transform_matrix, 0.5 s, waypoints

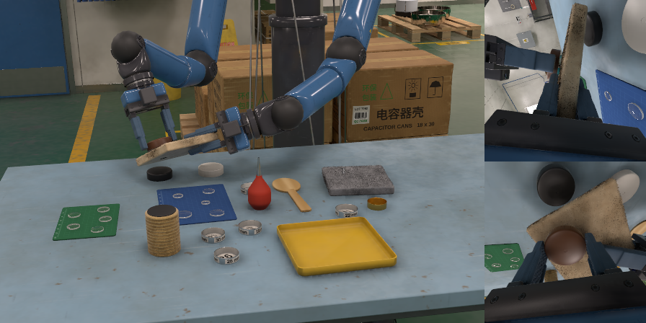R 556 -324 902, 35 31 -88, -48 87 11, 59. L 562 -247 895, 14 -95 -27, 36 30 -88, 23. Base. Camera 2040 -29 1372, -94 -7 -33, -6 100 -3
right matrix: -0.805 -0.478 0.353 0.556 -0.383 0.871 0.307 -0.324 -0.454 0.112 -0.884 0.902; gripper: 0.059
left matrix: -0.923 0.359 0.137 0.562 -0.024 0.303 -0.953 -0.247 -0.383 -0.883 -0.272 0.895; gripper: 0.023
base: 0.000 0.000 0.000

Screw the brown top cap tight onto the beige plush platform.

right matrix: -0.785 0.506 0.358 0.557 0.611 0.730 0.306 -0.325 -0.107 0.459 -0.882 0.903; gripper: 0.049
left matrix: -0.924 0.360 0.131 0.561 -0.019 0.298 -0.954 -0.247 -0.383 -0.884 -0.268 0.895; gripper: 0.000
